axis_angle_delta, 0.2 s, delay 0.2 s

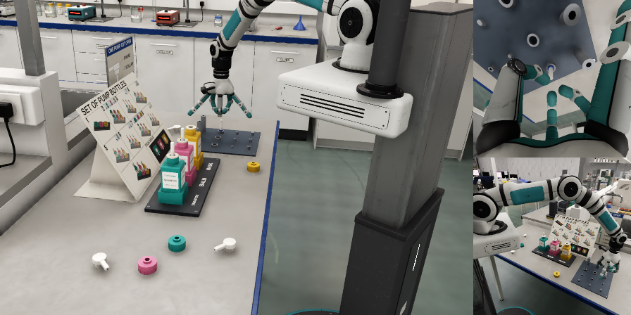R 691 -210 75, -1 0 -100, 62 -79 -1, 22, tips 0 -19 132, 113 -37 129, 11 15 132, -11 15 132, -112 -37 130. Base. Camera -357 1007 633, 56 -71 -42, -77 -63 4

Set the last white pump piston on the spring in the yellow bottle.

position: -0.1 -0.1 -0.3; rotation: -0.27 -0.61 -0.75 0.7; gripper: 2.2; thumb: 0.0 0.0 0.0; index: -0.1 0.1 0.0; middle: 0.0 0.0 0.0; ring: 0.0 0.0 0.0; little: 0.0 0.0 0.0
base: 0.0 0.0 0.0
